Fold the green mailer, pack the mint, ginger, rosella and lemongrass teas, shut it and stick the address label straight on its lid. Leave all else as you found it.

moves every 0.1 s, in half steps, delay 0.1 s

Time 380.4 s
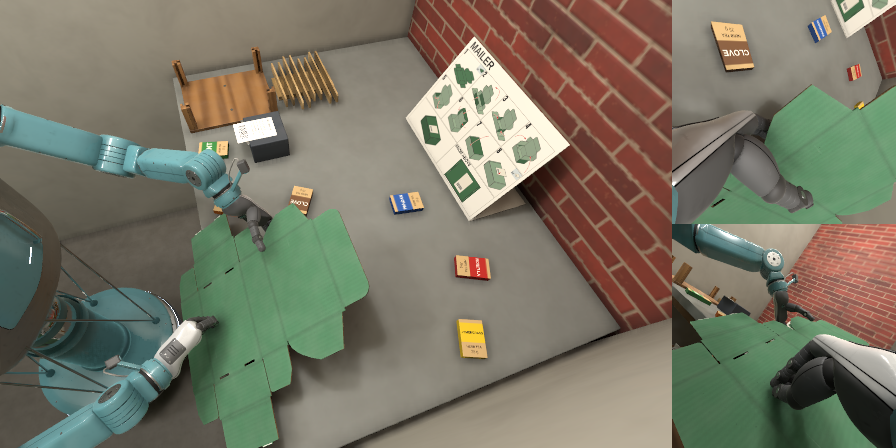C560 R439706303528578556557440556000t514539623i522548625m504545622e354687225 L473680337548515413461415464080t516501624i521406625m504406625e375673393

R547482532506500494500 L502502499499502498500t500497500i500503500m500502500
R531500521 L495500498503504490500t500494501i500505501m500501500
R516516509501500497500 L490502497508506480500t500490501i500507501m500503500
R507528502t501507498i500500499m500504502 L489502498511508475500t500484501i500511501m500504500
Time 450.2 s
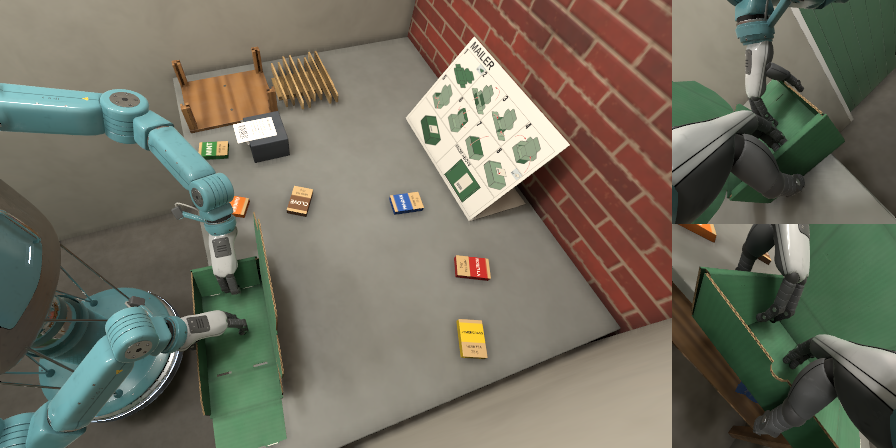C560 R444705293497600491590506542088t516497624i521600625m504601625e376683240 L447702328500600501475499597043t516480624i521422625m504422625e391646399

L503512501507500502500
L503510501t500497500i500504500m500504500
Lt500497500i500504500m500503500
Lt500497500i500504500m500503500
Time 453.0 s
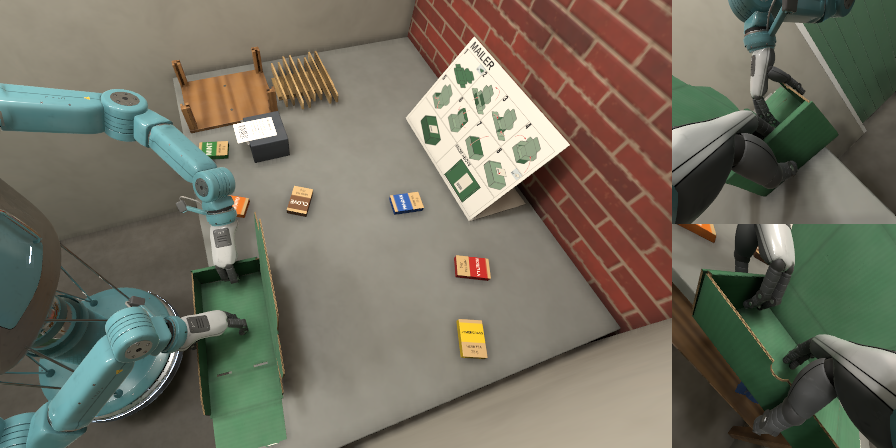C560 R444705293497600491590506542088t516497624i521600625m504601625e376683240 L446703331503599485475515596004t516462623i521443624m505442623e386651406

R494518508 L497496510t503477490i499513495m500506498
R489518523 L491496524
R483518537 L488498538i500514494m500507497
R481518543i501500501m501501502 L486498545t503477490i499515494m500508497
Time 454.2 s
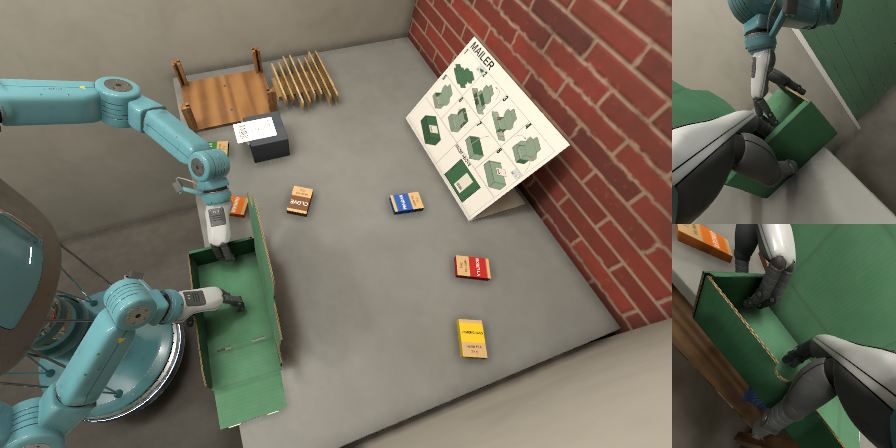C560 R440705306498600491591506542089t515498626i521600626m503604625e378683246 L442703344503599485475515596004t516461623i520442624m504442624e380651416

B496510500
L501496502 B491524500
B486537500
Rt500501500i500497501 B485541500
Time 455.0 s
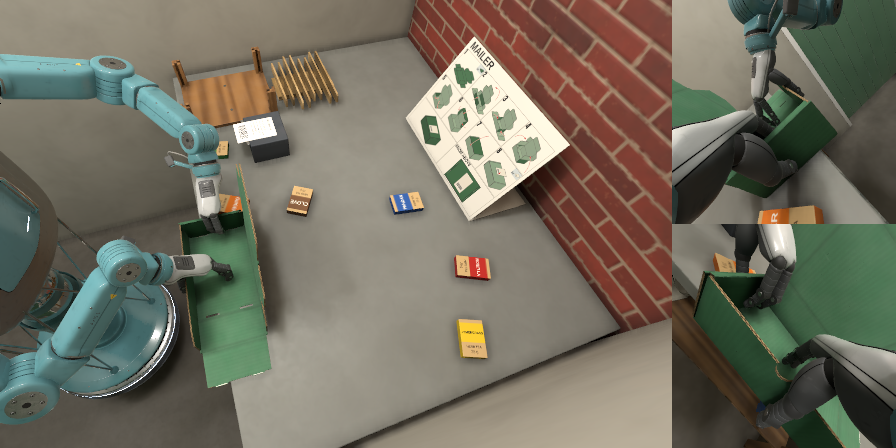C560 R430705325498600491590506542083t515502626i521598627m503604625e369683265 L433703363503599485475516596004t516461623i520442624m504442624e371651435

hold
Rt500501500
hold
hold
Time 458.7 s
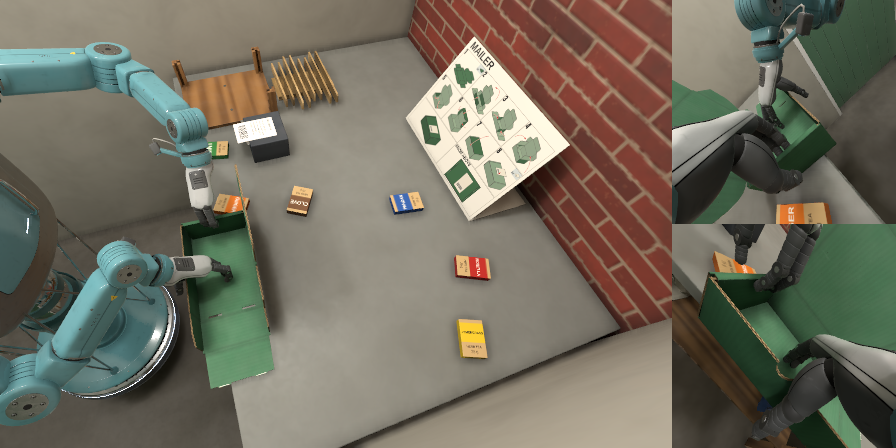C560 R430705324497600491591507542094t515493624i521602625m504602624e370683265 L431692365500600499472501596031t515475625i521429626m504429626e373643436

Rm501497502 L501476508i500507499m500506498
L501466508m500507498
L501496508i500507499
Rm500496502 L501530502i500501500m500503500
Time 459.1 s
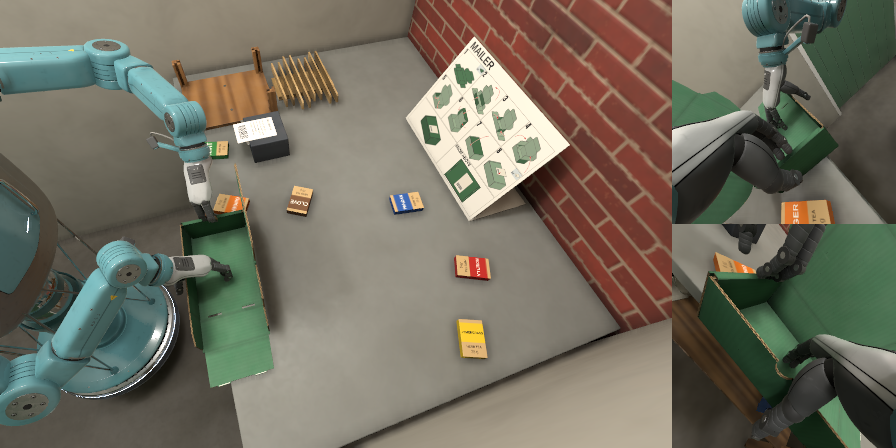C560 R430705325497600491590506542093t515493624i521601625m505602625e369683265 L430688366500600499471500596025t515475625i521435625m504435624e373642437

L500532500i500497501m500498501
Ri500498500 Li500494501m500496501
Rm499494502 Li500492502m500494502
Rm499493502 Li500491503m500494502
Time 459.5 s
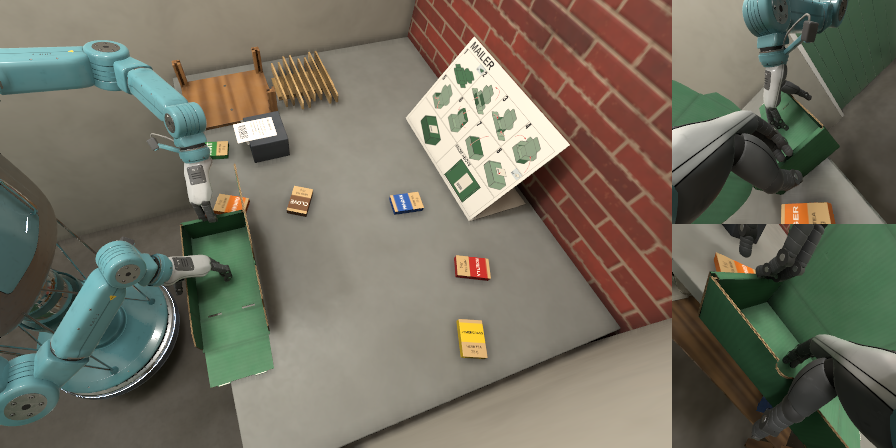C560 R430705325497600491590506542093t515493624i521599625m504603625e369683265 L431688365501600498471502596024t515475625i521437623m504435624e373642437

L499530504i500491503m500494503
Rm500493502 L499530504i500490503m500494503
Ri500500501m500492502 L499530504i500489503m500494503
Ri500501500 L501514502i500488503m500493503
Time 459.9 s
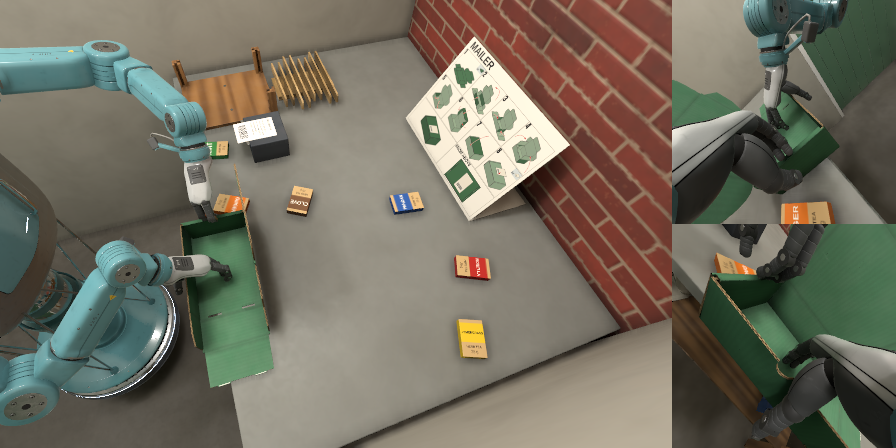C560 R430705325497600491590506542093t515493624i521599626m504603625e369683265 L431688366501600498471503596025t515475625i521436624m504434624e373643437

Ri500501500m500491502 L500492500
L501502497i501488502m500494502
L502526495i500499500
Ri500501500m500492502 L502534499i500505499m500502499
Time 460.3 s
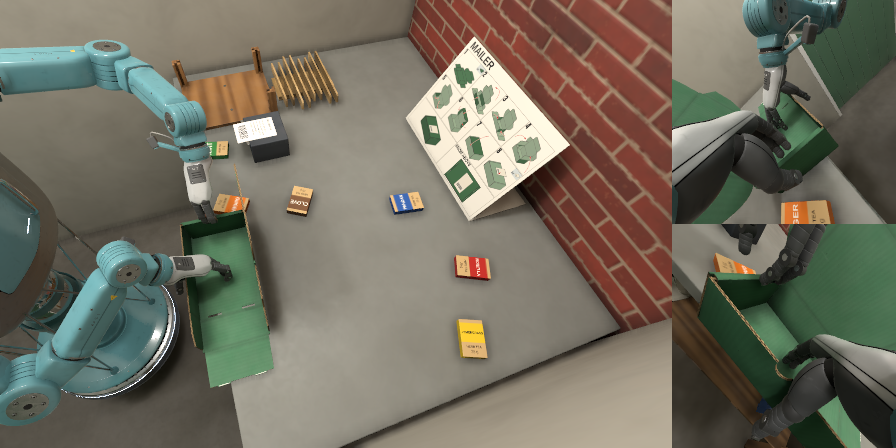C560 R430705325498600491590506542093t515493624i521600626m504602625e369683265 L430690366500600500471500596034t515475625i521424627m504427627e373643437

Li500507499m500505499
Rm500491502 Lm500506498
L501502502i500505499m500506498
Li500506499m500506498
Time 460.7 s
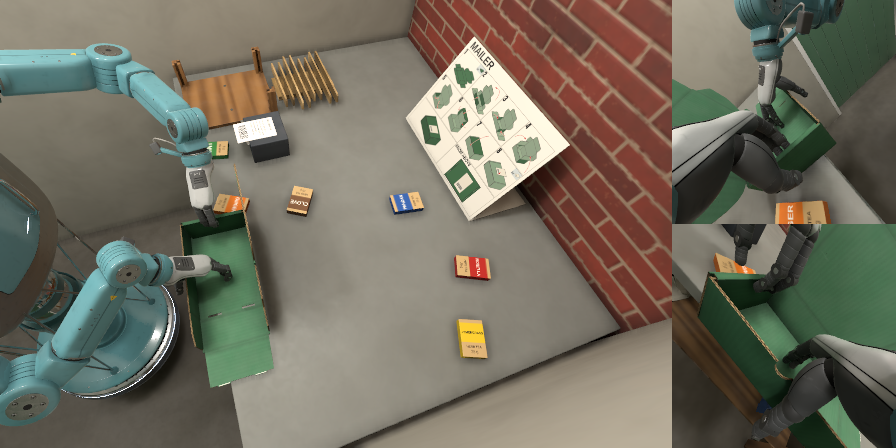C560 R430705325497600491590506543093t515493624i521600626m504601625e369683265 L431692365500600500472500596031t515475625i522429626m504429626e373644436

Lm500506498
Rm499490502 Li499506499m500506498
R499512492498502513500t500498500i500503500m499493502 L503492501m500506498e503488501
R511488483508504523500m499494502 L504466494i499506499m500507498e510476499
R521468469517504530500t500502500i500499500m499497500 L508446487500494500500t500502499i500504498m500504498
R525462451523504524500t500507501i500495501m500501499 L507460478498484501500t500502500i500500499m500500499
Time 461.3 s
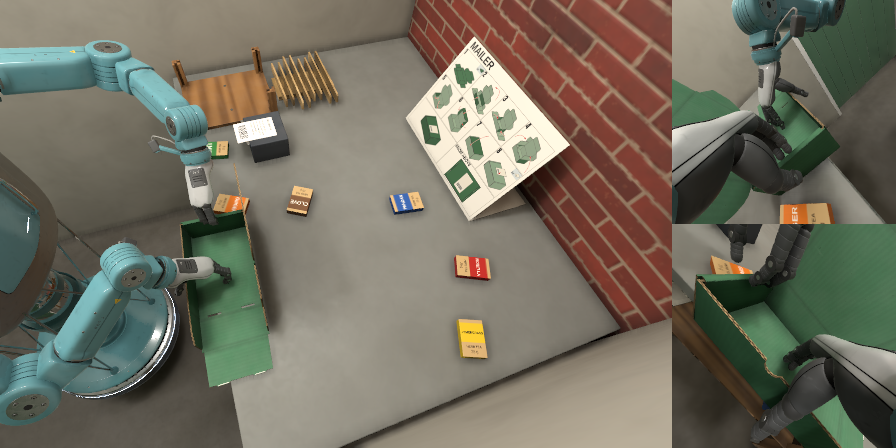C560 R432702322486599498590514542092t515492624i521601626m504597627e372681265 L431686364500600500470500595026t515475625i521434625m504435624e375640436

R523472433524504513500t500514503i500492502m500501499 L506486475497476503500t500503500i501495500m500495501
R521490414521504506500t499500500i500505499m500501500 L506498475495472504500t500504500i500493501m500493501
R522500404522502503500t500500499i500505498m500497500 L510500473493470504500i500494501m500494501
R526504396526500502500t500497498i500505498 L511500471493470504500t500505500i500494501m500493501
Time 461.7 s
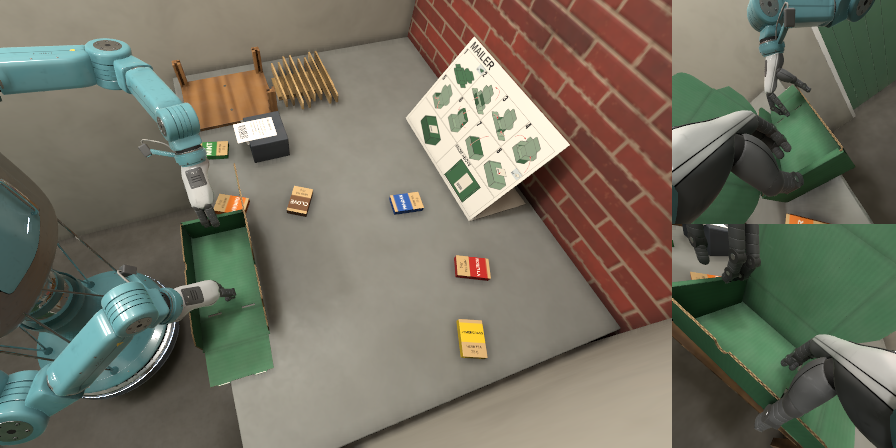C560 R436698306480597514590512542084t515498625i521597627m504598626e370680254 L433684358497600496452502588037t515480624i521428625m504428625e376640435

R529506393528498501500t500500499i500498499m500496500 L511500471495470504500t500502500i500497500m500497500
R534506395528498501500t500503499i500496498m500496499 L514500472495470504500t500505500i500495500m500495500
R547506414528498503500t500506501i500504499m500498500 L516502473495470504500t500502500i500497500m500498500
R572506456527500504500t500501500i501509498 L513508476496468506500t500506500i500494500m500494500
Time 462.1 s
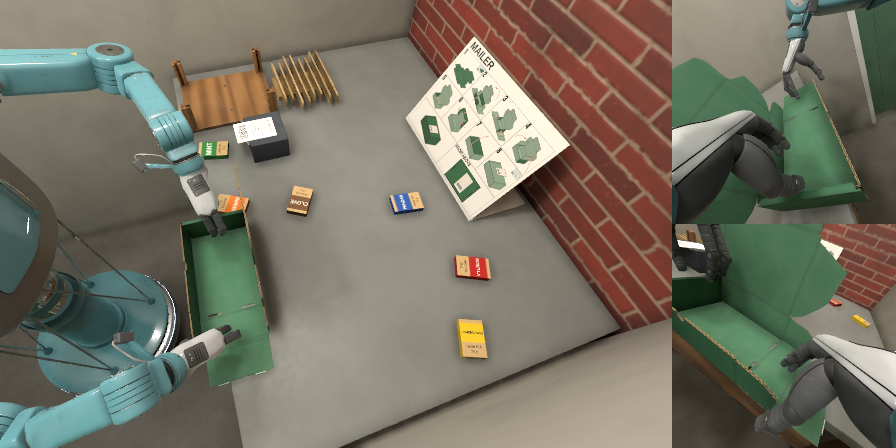C560 R444699286478592534589504545077t515501624i521593627m504593625e367678244 L436684352496600492434503575046t515484624i521422625m504423625e378641431

R593506493522502501500t500504500i500504499m500495500 L509512482496466506500t500505500m500495500
R599508512514508497500i500493499m500495500 L507514485496466506500
R598508519507516496500i500490500m500495500 L507514483496466506500e507506485
R594512527502522493500t500504500i500491499m500495500 L507514483496466506500
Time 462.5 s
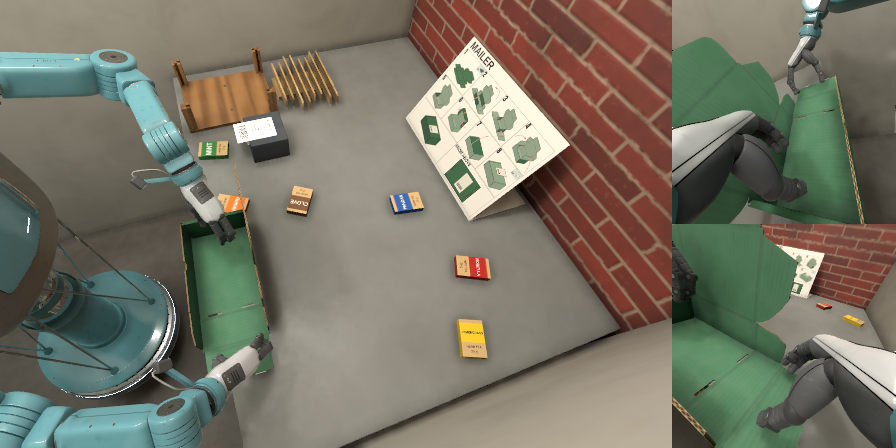C560 R464700286481587546591498541070t515505625i521592626m504588626e381670251 L437687348494599488418502557055t515488624i521418625m504418625e379643428

R582512531499522492500t500504500i500491500m500495500 L507520485496468506500
R550508523498514494500t500504500i500497500m500495500 L504538488498474505500
R520502510t500504500i500496500 L504556492499482503500
Ri500499500 L501570496
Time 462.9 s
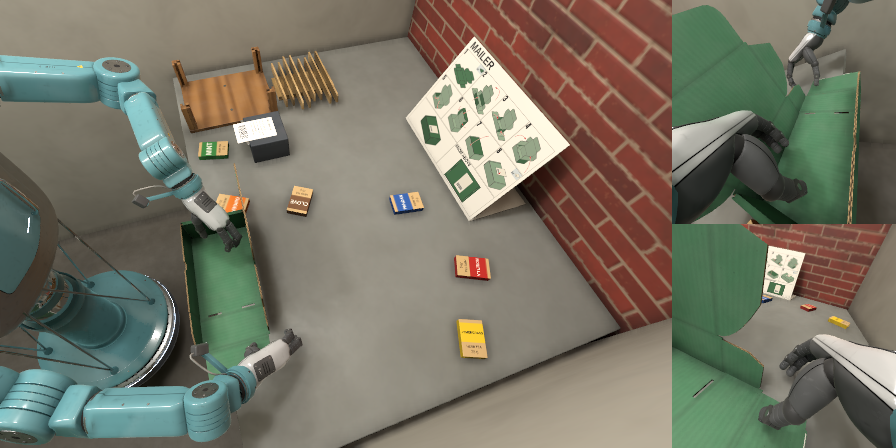C560 R475702290489587548595495531060t516509625i521585626m504583626e387665257 L439694346493598484408500540055t515488624i521418625m504418625e379647424

R496500508500498500500t500499500i500501500 L499572498500498500500
R485500524501490504500t500501500i501500500 L500566500
R475498538501482510500t500508499i500495499m500497499 L500552500
R471496546502478512500t500502500i500498500m500500499 L498530501500500500500
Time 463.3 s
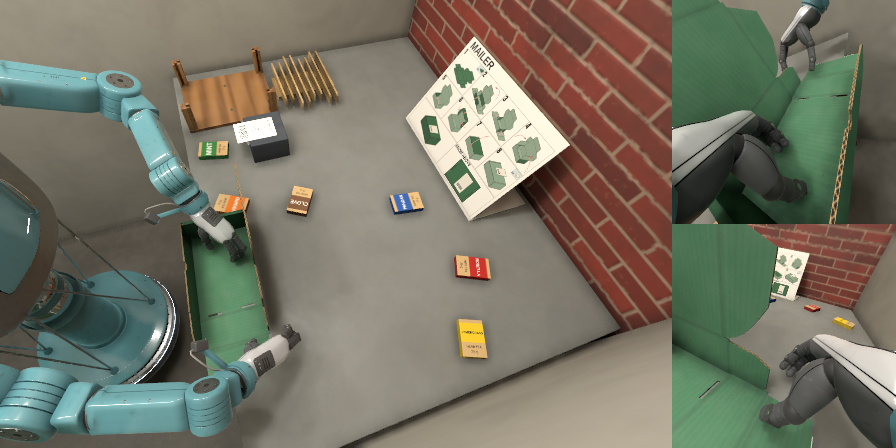C560 R472701295483586547593498537056t516512624i521583625m504582625e388665258 L439705345494598484408501539055t515489624i521418625m504420624e377653422

R466498537503482509500i500499500m500501500
R447500512502490506500 Lm500497502
R428502493502496499500t499500500m500500501
R423502499507498489500t500506500i500496500m500498500 Lm500496503
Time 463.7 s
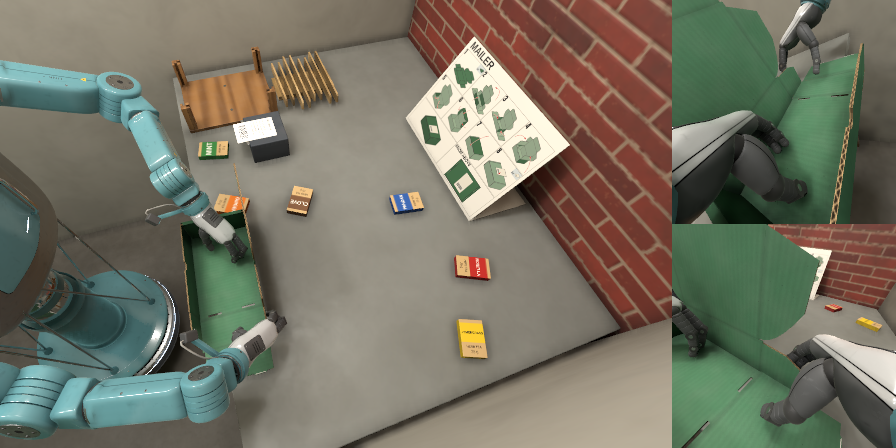C560 R461701298476585547589500545056t515512624i521584625m504582625e382671256 L439705345494599484408501539055t515489624i521418625m504420624e377653422

R432504517511498482500t500512499i500491499m500496499
R449504530515500476500t501520497i500485499m500493499 Lm500495503
R467502539517500471500t501519496i500485498m500492499
R483502548517498469500t501519495i500485497m500490498 Lt501500500m500494503
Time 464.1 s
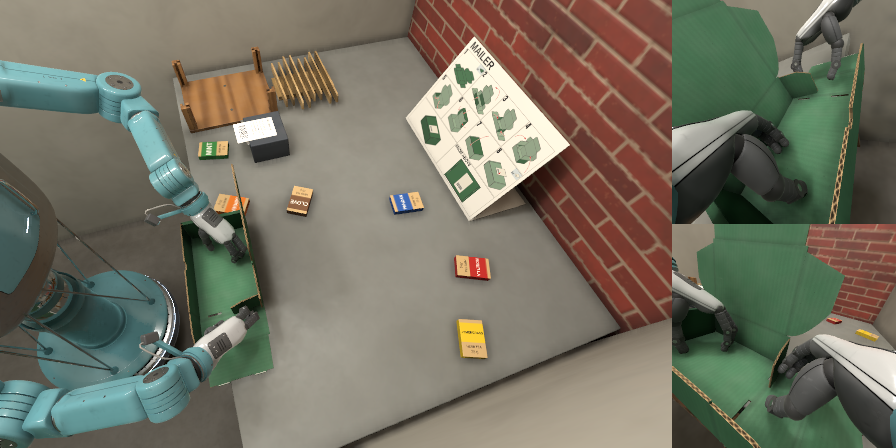C560 R450701304491583555588481544028t516530622i521571624m504576625e366683255 L439705345495599484408502539055t515489624i521418625m504420624e377653422

R496502556516498471500t501509498i500492499m500492499
R512502566511500482500t499487503i500506502m500499501 Lm500493503
R521502561505500490500t499483505i500510503e512498521 Lt501500501
R517500537i500510502e515494506
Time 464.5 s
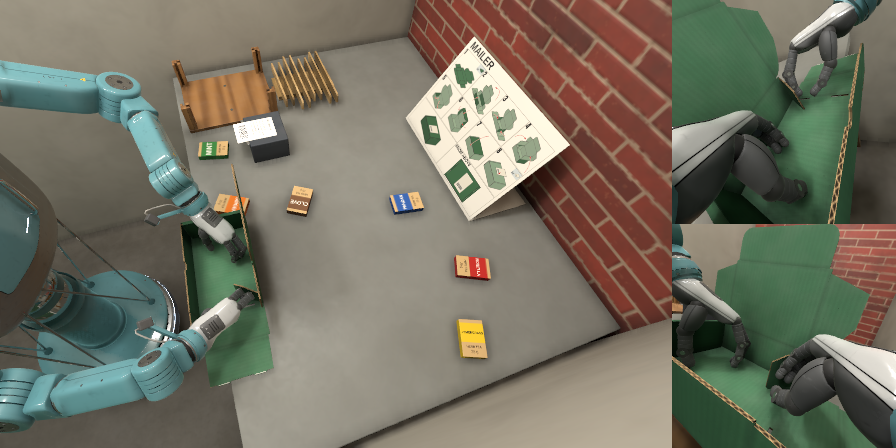C560 R452701317503579561583464543026t516528623i521569625m504569624e363686261 L439705345495599484408502539055t515489624i521418625m504420624e377653422

Ri500502500m500503501e506498498 Lm500492504
Le501500497
Rm500502501 Lm500491503
hold
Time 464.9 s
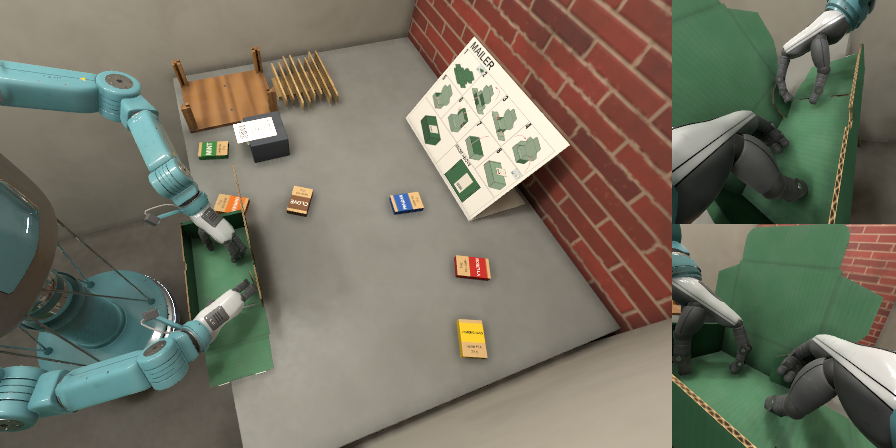C560 R452701318503579561583464542034t515522625i521572625m504571625e364686261 L439705345496599484408502539054t515488625i521418625m504420625e377653423

Rt500503499m500500501 Lm499490503
R502500476498500505500m500499499 Lt500501500m499489503
R499500441494502513500t500507499i500497500m500497499 L496526501t500501499
R509498427491502522500t501512498i500493499m500496499
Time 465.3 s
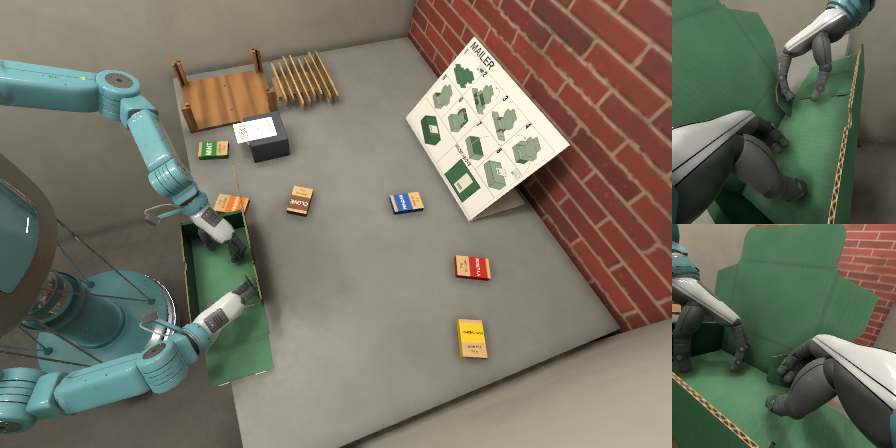C560 R452701312501580559585468543030t515526624i521571625m504570625e364685258 L439705345496599484408502539054t515488625i521418625m504420625e377653423

R522500435486500528500t500498500i500499500m500500501 Lm499488502
R521498438485500524500m500501501
R507498428484502516500t499493501m500501500 Lm500487502
R485494419486502503500t500494501i500504501m500503500
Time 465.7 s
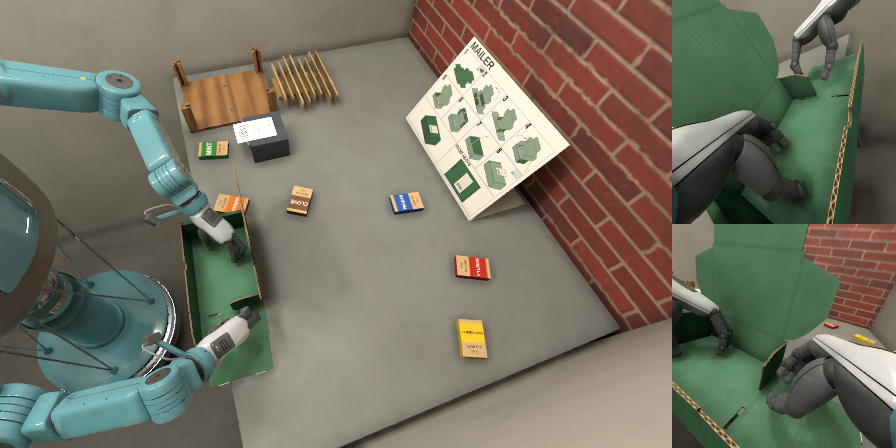C560 R454700298488585551589486544029t515525624i521570625m504569626e370679250 L439705345496599484408503539055t515489624i521418625m504419625e377653423

R468492418489502491500t500497501i500502501m500502500 Lt500500501m500486503
R445494432488502485500t500494500i500505500m500506500
R426498449487504481500t500499500i500499500m500501500
R437500488492504482500t500495500i500505500m500505500 Lm500486503
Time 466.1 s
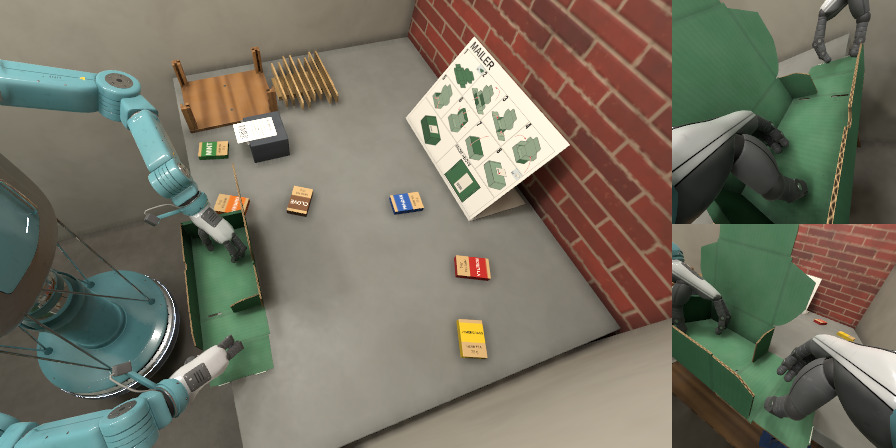C560 R443699283498590544588481543038t515520624i521573626m504574626e357681239 L439705345495599484408502539054t515488625i521418625m504419625e377653423

R467500528495504487500t500499500i500501500m500500499 Lm500485503
R491500554499506490500t500494500i500506500m500506500
R497498558501506489500t500499500i500500499m501500500e486524539
R512494547507504483500t500495500i500505500m500505500e490522537 Lm499485503
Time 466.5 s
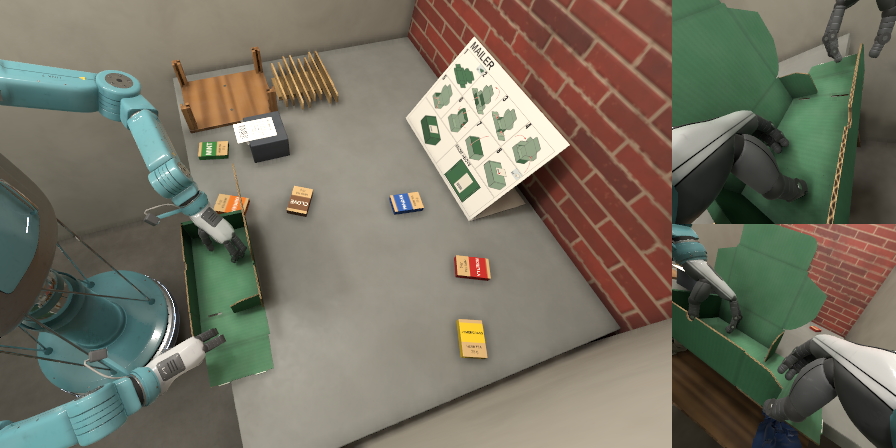C560 R438698291508591542588474540046t515516624i521577625m504577625e349686242 L439705345495599484408502539054t515488625i521418625m504419625e377653423

R534490531515502476500t500495500i500505500m500505500 Lm499484503
R543490519519500470500 Lt499502500
R540490518521500468500t501497500
R531490523522500465500i500501500 Lt500502499
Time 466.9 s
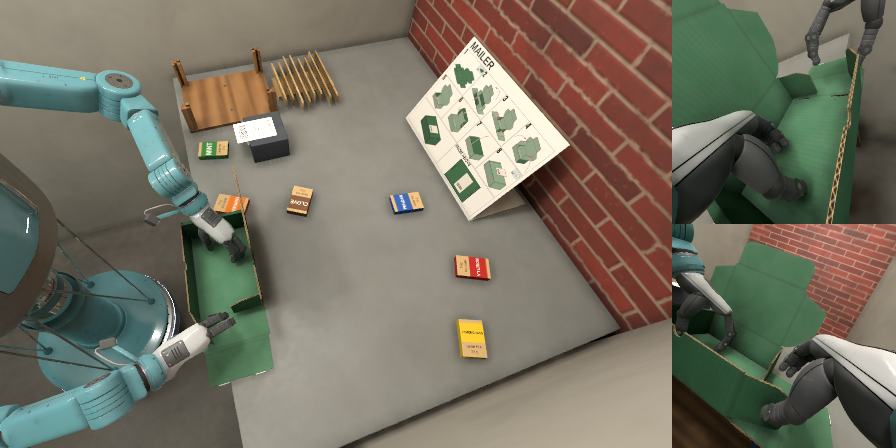C560 R445695297526581552580452535058t515509624i521582625m504582625e348688248 L439705345495599484408502539054t515488625i521418625m504419625e377653423

R520490529520500466500 Lm500483503
R512494542517496475500t500503500
R506498559515490488500
R505502558506488506500t500504500 Lt500499501m500483503
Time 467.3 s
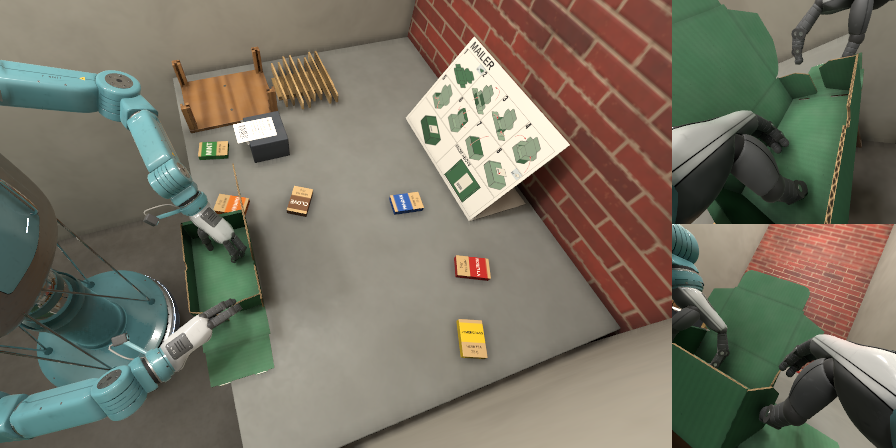C560 R448692306537568563569434530058t514509624i521582626m504582625e347690253 L439705345496599484408503539056t515490624i521418625m504419625e377653423

R505506539496490525500t501504500
R506510523491492535500 Lm500482503
R506510517490494537500
R504510518488494538500
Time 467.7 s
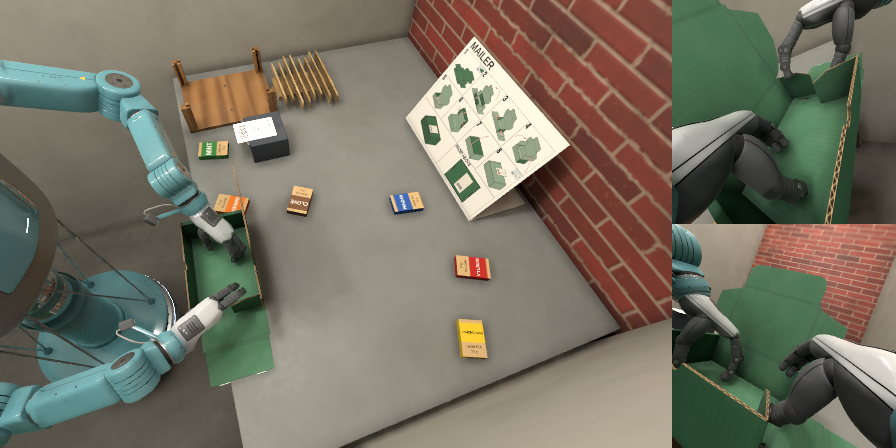C560 R448694313518577561579451538055t514512624i521582626m504582625e355688254 L439705345496599484408502539056t515489625i521418625m504418625e377653423

R501512516488494538500t502501500
R499512515488496538500t502500500 Lm499482502
R496512514488498538500 Lt500500499
R496512514485500537500
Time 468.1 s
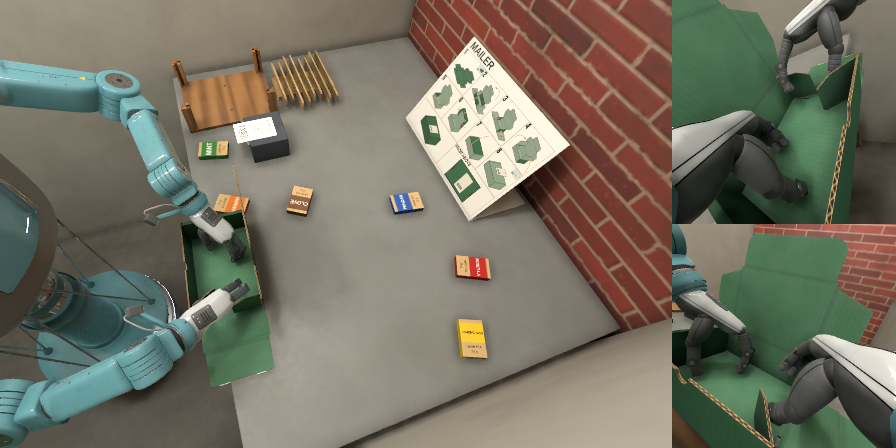C560 R446696316494584554587478543054t515513624i521582626m504582625e365684255 L439705345496599484408502539056t515489625i521418625m504418625e377653423

R496514512485500537500t501498500
R493514511485500537500 Lm499481502
R491514510485500537500
R486514507483500536500t501498500 Lt500500501
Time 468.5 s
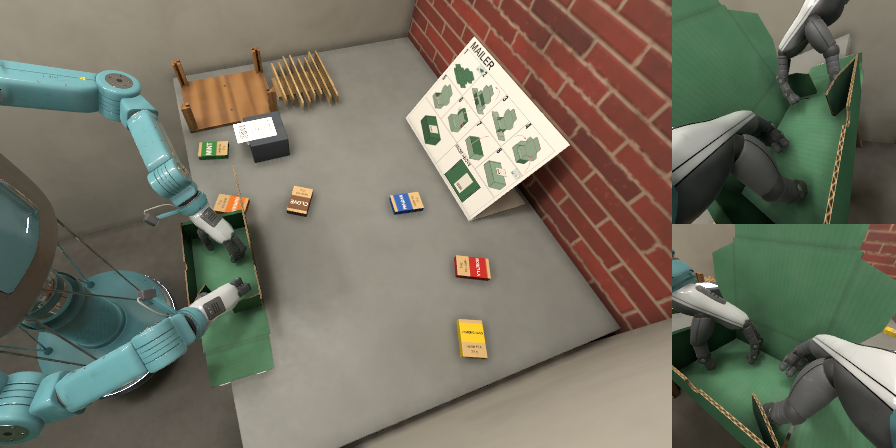C560 R443699318472585545589506544054t515513624i521582626m504582625e373679258 L439705345496599484408503539055t515489624i521418625m504418625e377653423

R481516506483500536500t501498500
R487512505488500525500
Rt501498500
Rt501497500 Lm500484503
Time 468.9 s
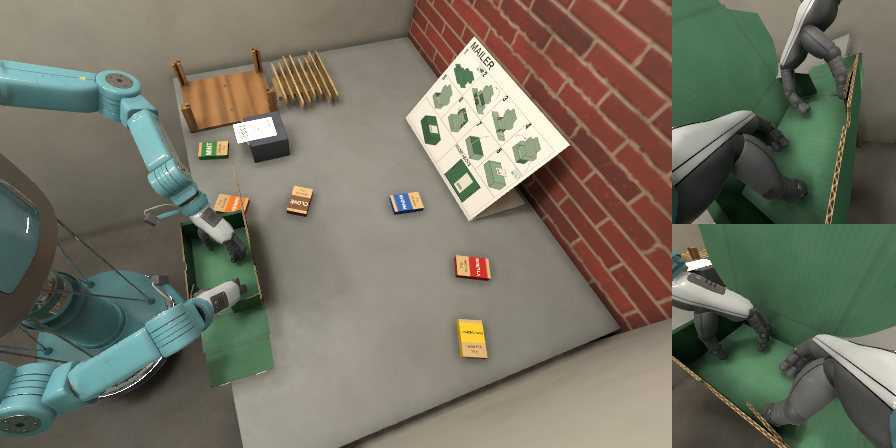C560 R440700318457582538587526543054t515513624i521582626m504582625e378676260 L439705345496599484408502539057t515489625i521418625m504415625e377653423

hold
R502502499t501496500 Lm500485503
R504502499502500495500
R507500496507500483500e478516497 Lm499485502
R512498492514500472500t501496500 Lm499486502
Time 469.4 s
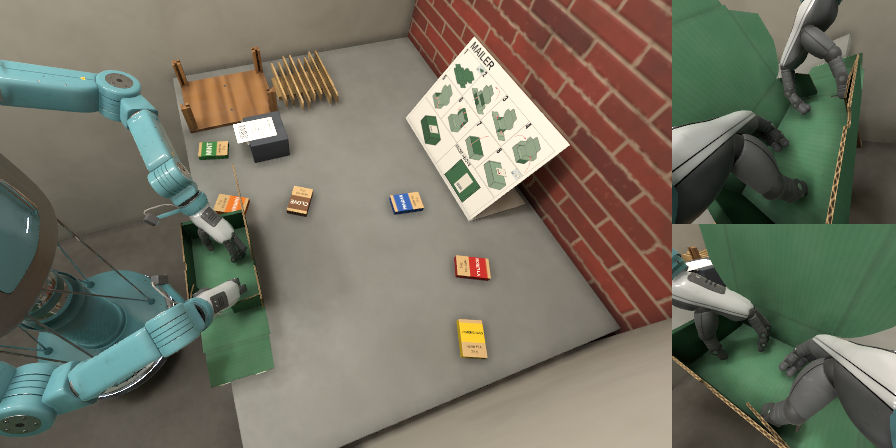C560 R440700318461583539588520544056t516511624i521582626m504582625e376678260 L439705345496599483408503539057t515489625i521418625m504416626e377653423

R514496491516500467500 Lt500500499
R516492490516500465500t499498500
R516490490516500465500 Lm499487502
R516488490516500465500
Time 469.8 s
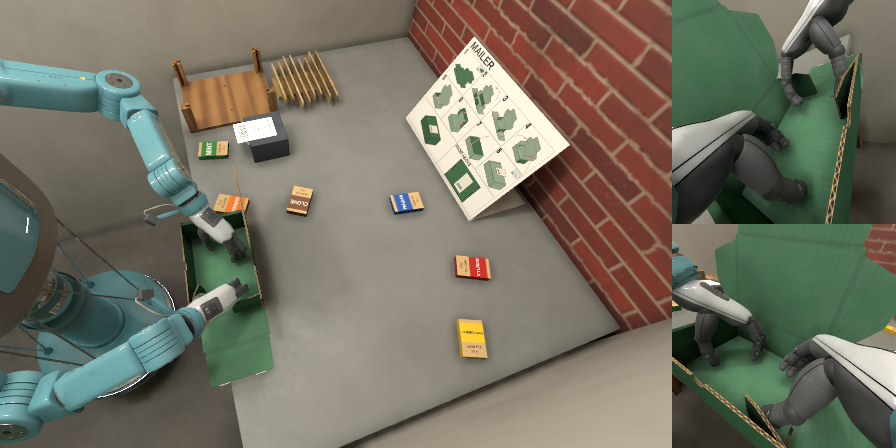C560 R444698317482585549589493545058t516509624i521582626m504582625e368682257 L439705345496599483408503539057t515489624i521418625m504416625e377653423

R513486489516500465500t499500501 Lm500488502
R511484488516502465500 Lt500500501
R509488484514504466500 Lm500488503
R507492483512504466500t500501500
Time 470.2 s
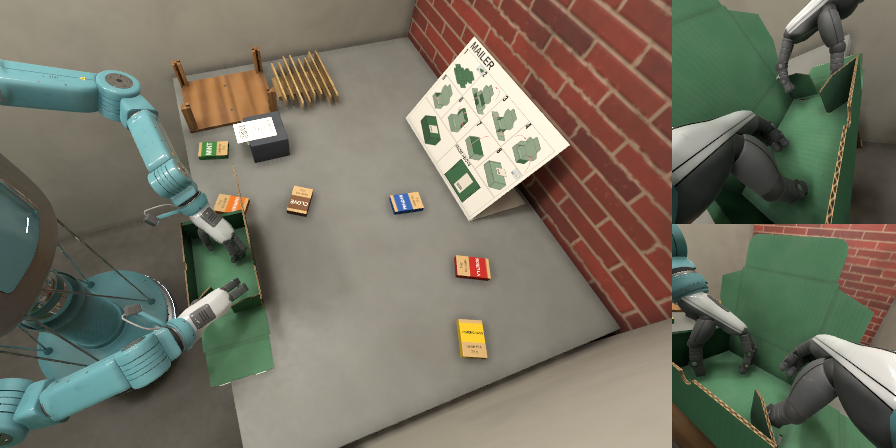C560 R447694314505581558584466541057t515510625i521582626m504582625e360686255 L439705345496599483408503539056t515489624i521418625m504416625e377653423

R504494482511506464500 Lm499489503
R504496480511506464500t500501499
R504496480511506464500
R505498471508508468500
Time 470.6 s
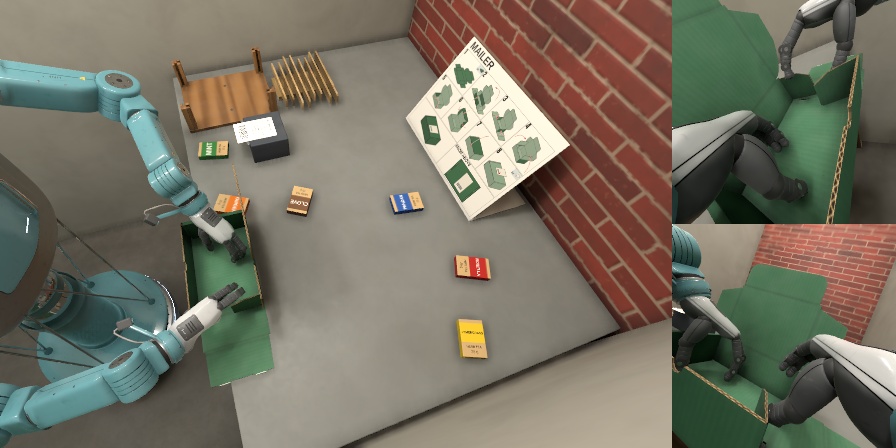C560 R448692310527573563574442535056t515511624i521582626m504582625e351689253 L439705345496599483408503539056t515489625i521418625m504416626e377653423

R505500452503512478500 Lm500490502
R504504437495516491500 Lt500500499
R499510443486520507500
R497512454480524515500
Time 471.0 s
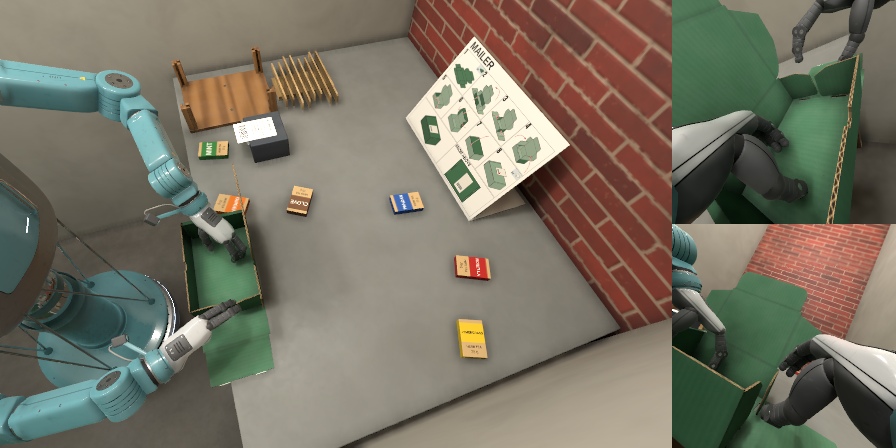C560 R448693299540572557572437529056t515511624i521582626m504582625e345690250 L439705345496599483408503539056t515489624i521418625m504417625e377653423

R496512459479526518500
R495514460478526516500 Lm499491502
R491514456480524509500
R486512454482522498500 Lt500500501
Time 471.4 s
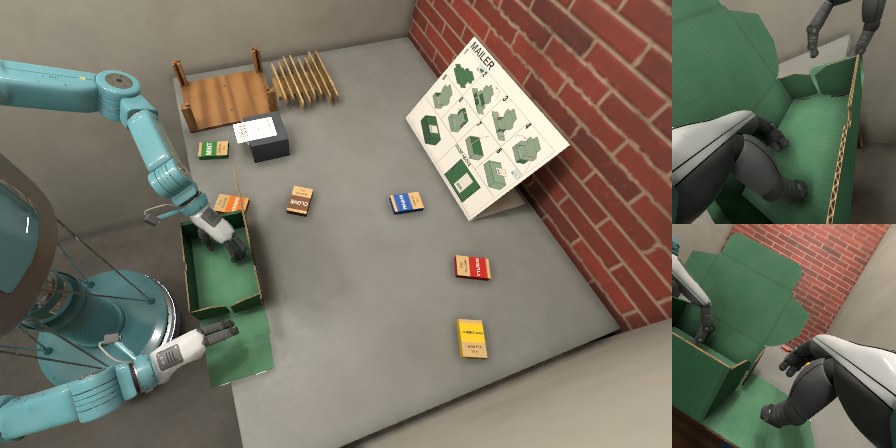C560 R446695290541583538583449523056t515511624i521582626m504582625e341691252 L439705345496599483408503539056t515489624i521418625m504416625e377653423

R481510450486520484500
R476510449488516472500
R474510448489516468500 Lm500492503
R476522453490514470500
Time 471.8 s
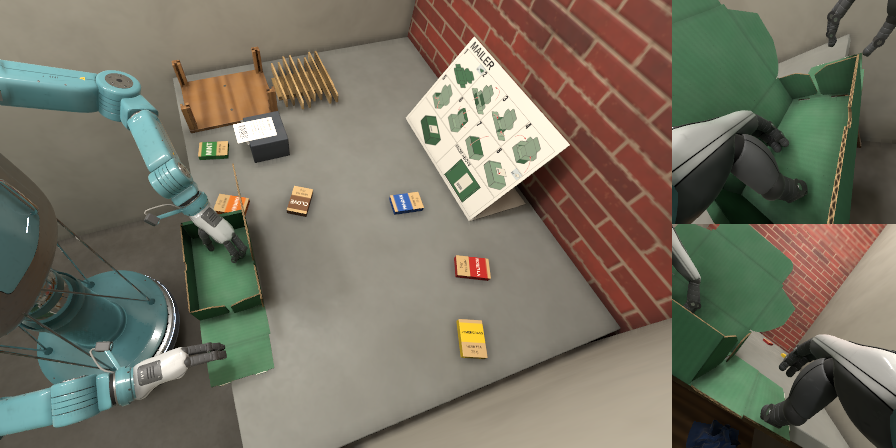C560 R442697279559577524576437518056t515511624i521582626m504582625e327692251 L439705345496599484408503539056t515488625i521418625m504416625e377653423

R485558469492512475500
R499580485494508483500
R518556498497504491500 Lm499493503
R534520507501502496500
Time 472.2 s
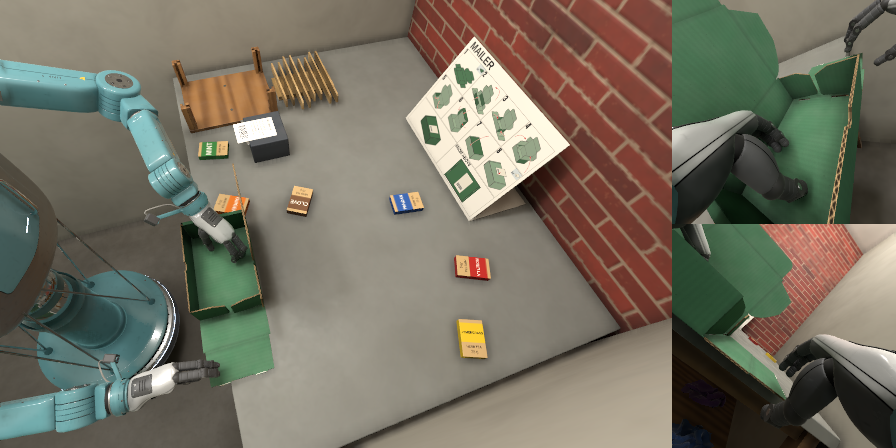C560 R441708274570570517568428516056t515511624i521582626m504582625e322691248 L439705345496599484408503539056t515489625i521418625m504417625e377653423

R542502513501500497500
R540486512502498499500
R528448503504494507500 Lm500493502
R515412501509488514500e530498494 Lt500500499
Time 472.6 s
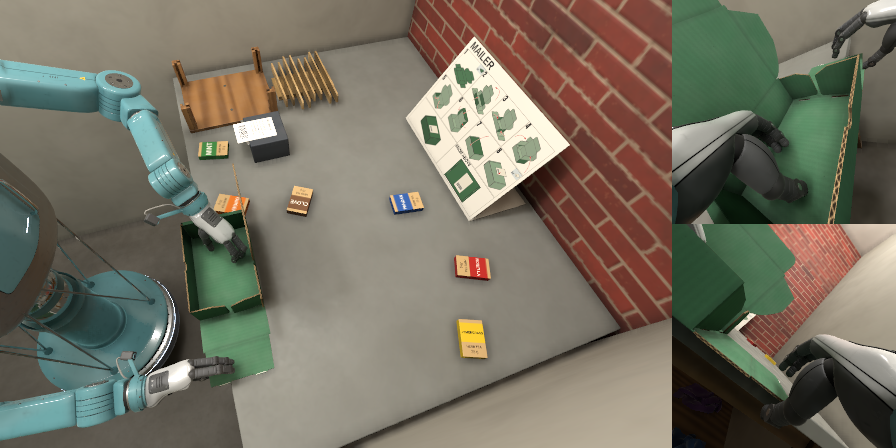C560 R449704276569569519568428516056t515511624i521582626m504582625e329691249 L439705345496599483408503539056t515489625i521418625m504417626e377653423

R504398511514482516500t500501500
R500400530517480519500
R499412547519480523500 Lt499500500
R496426563519480525500
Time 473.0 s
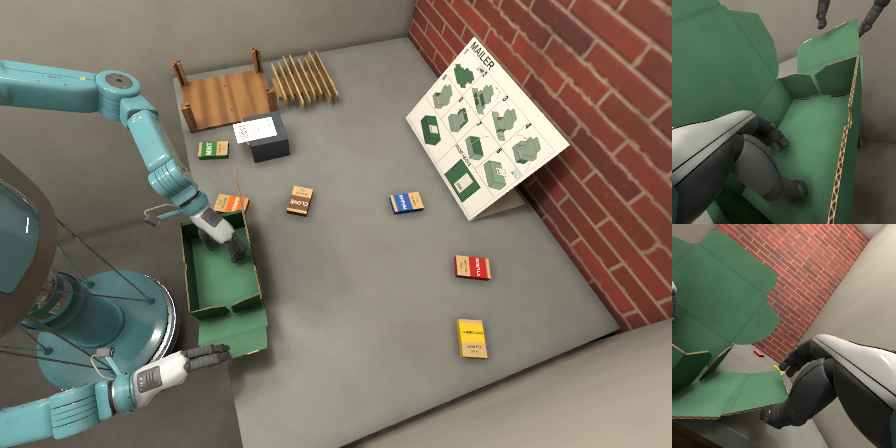C560 R448683282556575536575436518057t514510624i521582626m504582625e339690247 L439705345496599483408503539056t515489624i521418625m504417625e377653423

R495444578517484526500t501502501
R493462583514486527500t502503501
R493484572505484528500
R496506550498480526500 Lm499494502
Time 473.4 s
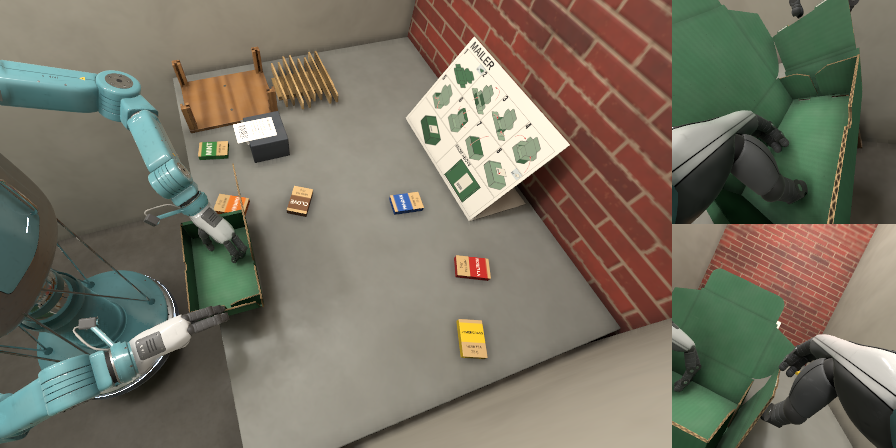C560 R445675299536580548583449522055t515512625i521582626m504582625e351689251 L439705345496599483408503539056t515489624i521418625m504417625e377653423

R498520524493476523500
R496528508490470520500e537478479
R499534496488468521500 Lt500500501
R499534492488468521500t501499499i499495500
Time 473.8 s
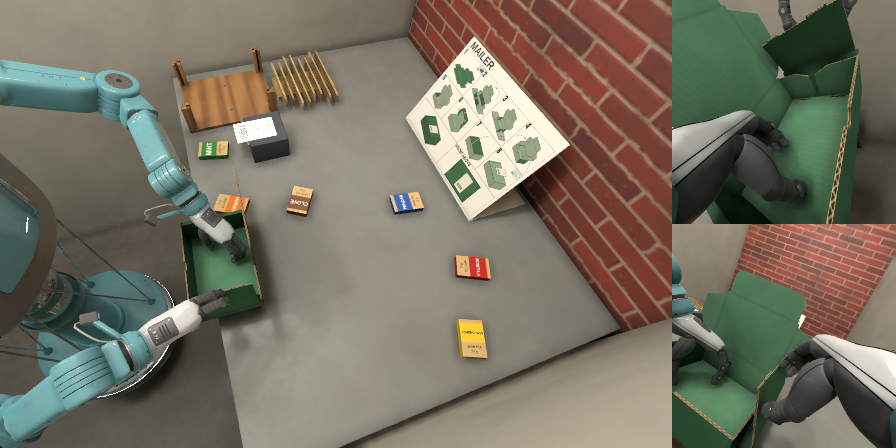C560 R443679301514587548584464541055t515513625i521585625m504582625e360684248 L439705345496599483408503539056t515489624i521418625m504417625e377653423

R501524485489470518500t500498499i499495500
R501516485491474516500i500497500 Lm500495502
R503510490495484510500
R503504497
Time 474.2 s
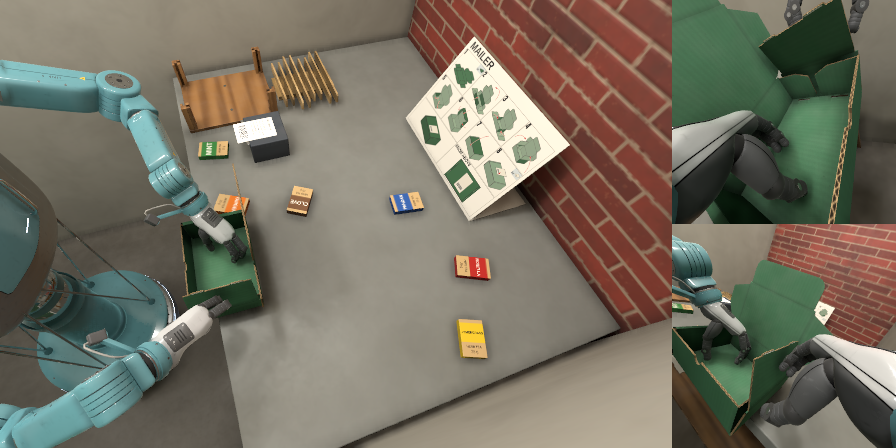C560 R442682299496590544578475557055t516512624i521581625m504582625e367679244 L439705345495599484408502539056t515488625i521418625m504417625e377653423

hold
R502502499 Lt500501500m500495503
Ri501501500
Lt500501499
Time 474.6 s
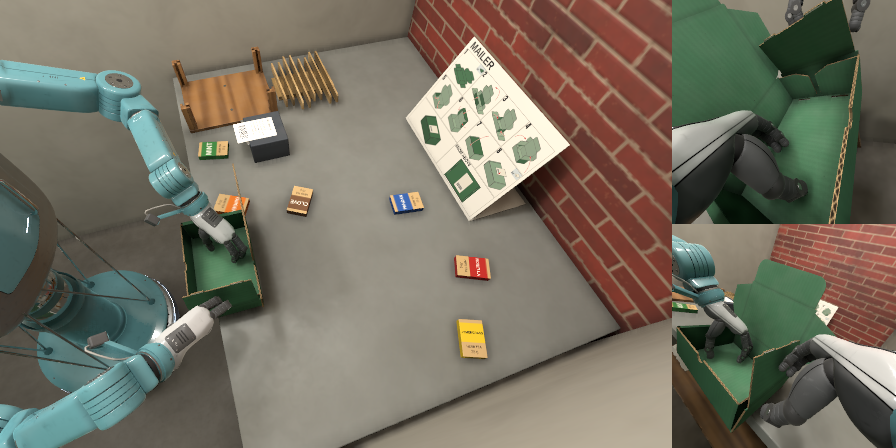C560 R442682298496590544578476558055t516511624i521581625m504582625e367678244 L439705345496599484408503539056t515489625i521418625m504417625e377653422

Lm500495502
R502504499
Ri500501500
Ri500501500
Ri500501500
Lt500499501
